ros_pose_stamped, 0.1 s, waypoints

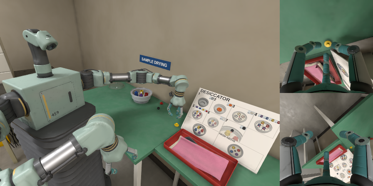R 489 -30 136, -1 39 -92, -1 92 39, 80, tips 0 -48 147, 41 24 147, -42 24 147. L 577 471 81, -1 0 -100, 19 98 -1, 32, tips 0 24 147, 21 -12 146, -21 -13 146. Base. Camera 725 -332 616, -42 79 -44, 87 48 3
right_pose: {position: {x: 0.4890, y: -0.0297, z: 0.1358}, orientation: {x: 0.003, y: -0.980, z: -0.200, w: 0.003}}
right_gripper: {position: 0.0802}
right_thumb: {thumb_x: 0.0000, thumb_y: -0.0483, thumb_z: 0.1468}
right_index: {index_x: 0.0415, index_y: 0.0239, index_z: 0.1466}
right_middle: {middle_x: -0.0416, middle_y: 0.0241, middle_z: 0.1468}
left_pose: {position: {x: 0.5767, y: 0.4712, z: 0.0810}, orientation: {x: -0.093, y: -0.996, z: 0.003, w: 0.002}}
left_gripper: {position: 0.0323}
left_thumb: {thumb_x: 0.0000, thumb_y: 0.0241, thumb_z: 0.1467}
left_index: {index_x: 0.0208, index_y: -0.0121, index_z: 0.1464}
left_middle: {middle_x: -0.0208, middle_y: -0.0125, middle_z: 0.1461}
base: {forward: 0.0000, left: 0.0000, turn_left: 0.000}

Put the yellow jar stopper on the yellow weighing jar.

right_pose: {position: {x: 0.4893, y: -0.0297, z: 0.1355}, orientation: {x: 0.003, y: -0.980, z: -0.201, w: 0.003}}
right_gripper: {position: 0.0811}
right_thumb: {thumb_x: 0.0000, thumb_y: -0.0485, thumb_z: 0.1467}
right_index: {index_x: 0.0419, index_y: 0.0244, index_z: 0.1465}
right_middle: {middle_x: -0.0419, middle_y: 0.0244, middle_z: 0.1469}
left_pose: {position: {x: 0.5914, y: 0.4657, z: 0.0602}, orientation: {x: -0.093, y: -0.996, z: 0.002, w: 0.002}}
left_thumb: {thumb_x: 0.0000, thumb_y: 0.0242, thumb_z: 0.1467}
left_index: {index_x: 0.0216, index_y: -0.0124, index_z: 0.1464}
left_middle: {middle_x: -0.0207, middle_y: -0.0125, middle_z: 0.1462}
base: {forward: -0.0002, left: 0.0001, turn_left: -0.001}
